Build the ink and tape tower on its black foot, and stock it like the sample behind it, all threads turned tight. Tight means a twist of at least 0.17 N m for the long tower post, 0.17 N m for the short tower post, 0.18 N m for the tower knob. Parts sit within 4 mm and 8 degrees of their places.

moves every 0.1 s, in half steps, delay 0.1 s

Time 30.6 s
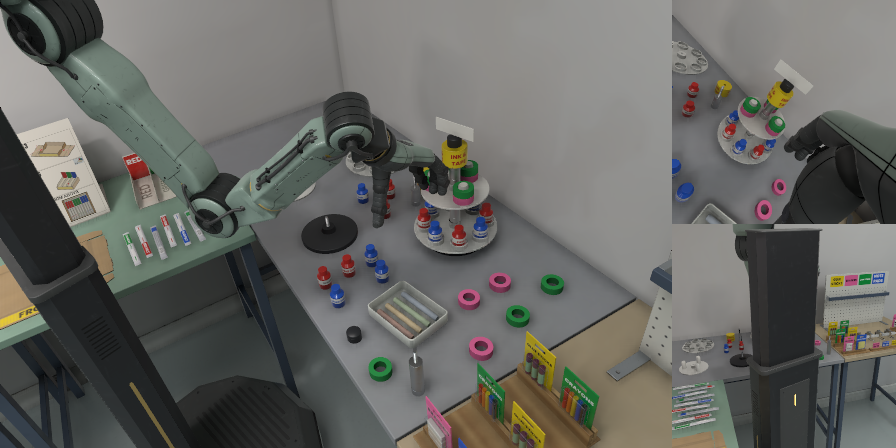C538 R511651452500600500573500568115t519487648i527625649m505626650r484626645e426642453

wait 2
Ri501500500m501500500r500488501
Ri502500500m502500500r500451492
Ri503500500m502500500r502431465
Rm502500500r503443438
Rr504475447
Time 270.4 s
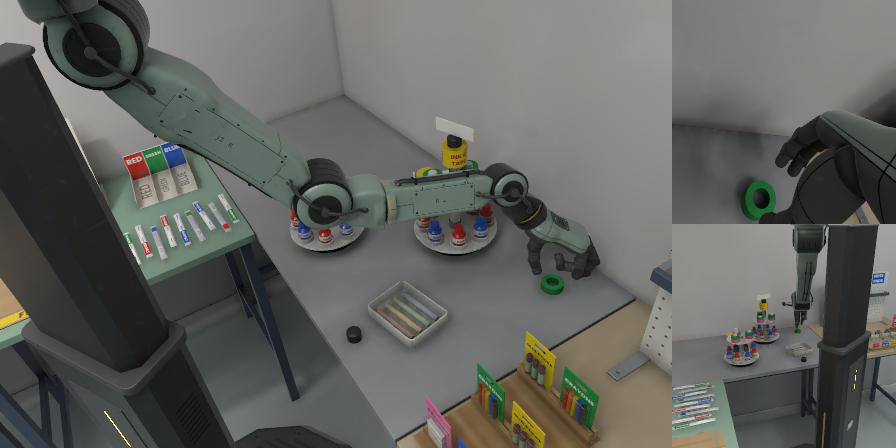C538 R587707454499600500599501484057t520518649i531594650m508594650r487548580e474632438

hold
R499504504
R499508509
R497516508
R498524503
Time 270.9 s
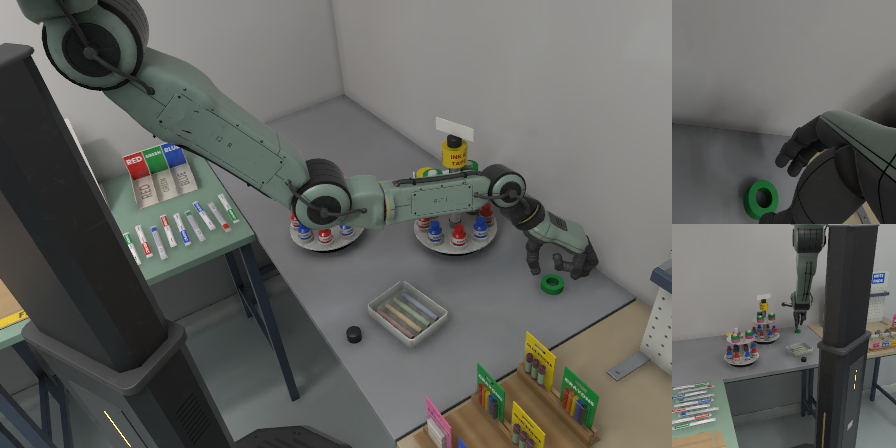C538 R587708455500600500599500484057t520518649i531594650m508594650r487548580e474632439

R500532500
R500534500
R500530500
R500524500
R500512500
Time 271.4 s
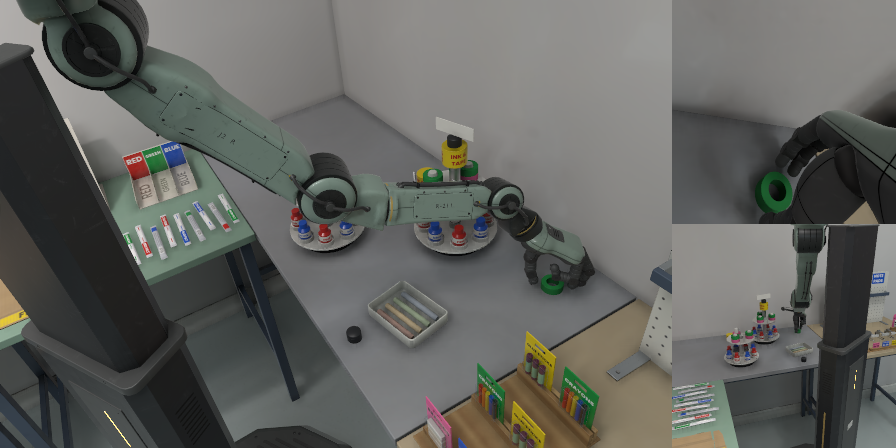C538 R587717455500600500599500484057t520518649i531594650m508594650r487548580e478629440

R497504500
hold
hold
Rt500501500i500498500m500498500
Rt500505500i500495500m500495500
Ri500494500m500494500
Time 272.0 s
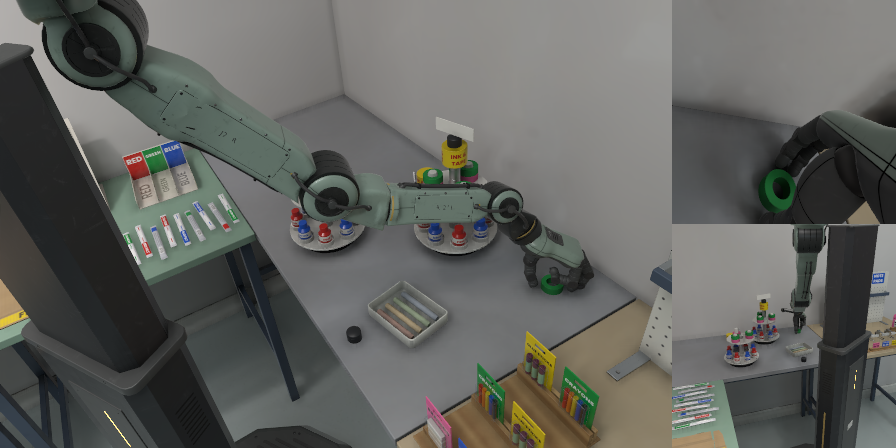C538 R587718455500600500599500484055t520519649i531593650m508592650r487548580e478629440

Rt500505500i500494500m500494500
Rt499504500i500494500m500494500
Rt499504500i500494500m500494500
Rt500504500i500494500m500494500
Rt500502499i500498499m500498499
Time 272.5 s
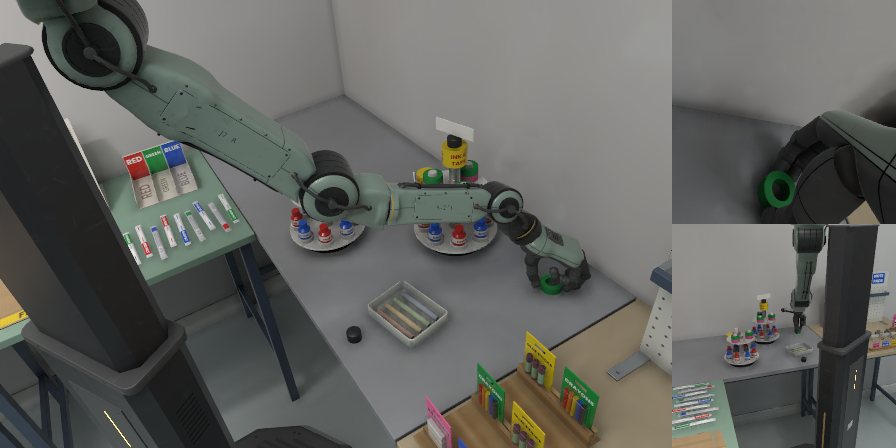C538 R587718455500600500599500484040t519524649i531583650m508583651r487548580e478629440

Rt501510498i499496499m500496498r500500498
Rt502518496i499493498m500493497r500500496
Rt502521496i499491498m499491497
R500484500t501519496i499490498r500500496
R500466500t501519496i498489498m499490497r500500497
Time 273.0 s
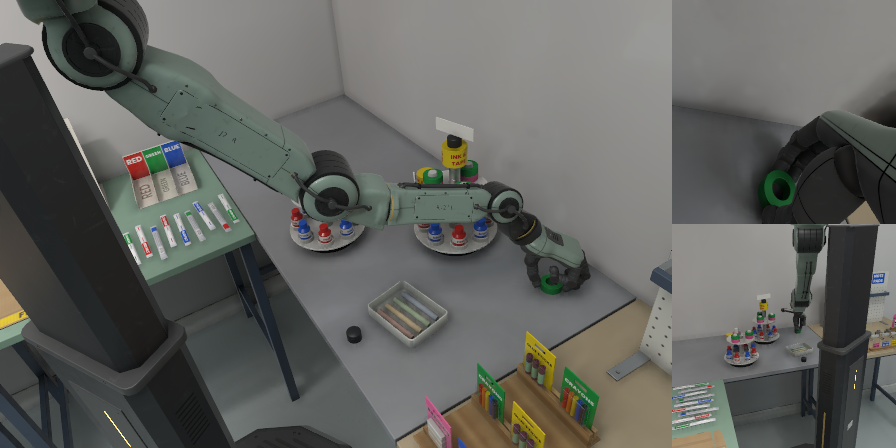C538 R587717455500600500599500484037t520526648i531583650m508582650r487548576e478629440

R500470500m500490497r500500497
Rr500501497
hold
Rm500491497r500501497
hold
